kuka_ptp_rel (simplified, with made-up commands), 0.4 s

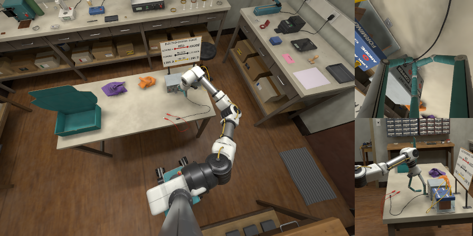R joints 61 48 -45 82 -125 88 90, 694 -331 872, 33 -6 -94, -32 93 -17, 9, tips 0 -9 200, 12 7 167, -8 7 200. Torso joints 318. Base. Camera 85 -31 1820, 37 -15 -92, -38 -93 0

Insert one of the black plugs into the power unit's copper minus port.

PTP_REL {A1 0.36, A2 -0.51, A3 -0.07, A4 -0.86, A5 -0.20, A6 -0.05, A7 -0.37}
GRIP(0.0)
